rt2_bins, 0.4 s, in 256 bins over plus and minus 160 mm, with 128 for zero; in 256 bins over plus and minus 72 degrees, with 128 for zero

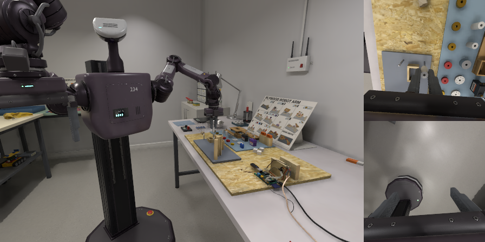R 425 -323 298, 0 0 -100, 0 -100 0, 110. L 176 543 107, 0 0 -100, 49 87 0, 15. Base. Camera 847 -339 410, -72 66 -23, 68 73 -3

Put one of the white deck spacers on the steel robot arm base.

0 128 128 128 128 128 128 0 128 128 125 128 128 128 254 128 128 128
